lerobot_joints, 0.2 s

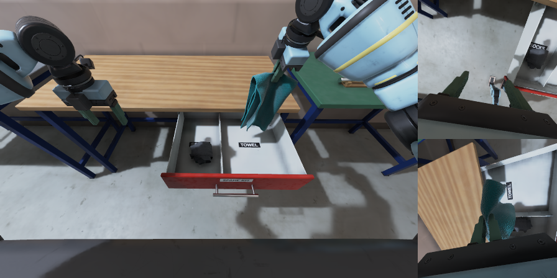R joints 117 30 -60 76 67 -102 -51, 663 -224 1019, 31 0 -95, -95 -1 -31, 9. L joints 128 55 -88 101 95 -97 46, 517 308 955, 1 0 -100, -1 -100 0, 80. Torso joints 361. Base. Head 0 52. Camera 205 0 1256, 62 0 -78, 0 -100 0
{"right_j1.pos": 116.6, "right_j2.pos": 29.5, "right_j3.pos": -60.5, "right_j4.pos": 75.9, "right_j5.pos": 67.0, "right_j6.pos": -102.1, "right_j7.pos": -51.5, "right_grip.pos": 8, "left_j1.pos": 127.6, "left_j2.pos": 55.3, "left_j3.pos": -87.7, "left_j4.pos": 101.5, "left_j5.pos": 95.2, "left_j6.pos": -96.9, "left_j7.pos": 46.2, "left_grip.pos": 73, "t1.pos": 361.3, "forward.pos": 0.0, "left.pos": 0.0, "turn_left.pos": 0.0, "pan.pos": -0.1, "tilt.pos": 51.6}

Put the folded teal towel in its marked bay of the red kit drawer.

{"right_j1.pos": 110.3, "right_j2.pos": 31.7, "right_j3.pos": -61.4, "right_j4.pos": 80.5, "right_j5.pos": 62.0, "right_j6.pos": -94.8, "right_j7.pos": -49.7, "right_grip.pos": 0, "left_j1.pos": 127.6, "left_j2.pos": 55.3, "left_j3.pos": -87.6, "left_j4.pos": 101.5, "left_j5.pos": 95.2, "left_j6.pos": -96.9, "left_j7.pos": 46.2, "left_grip.pos": 73, "t1.pos": 361.2, "forward.pos": 0.0, "left.pos": 0.0, "turn_left.pos": 0.0, "pan.pos": -0.1, "tilt.pos": 51.6}
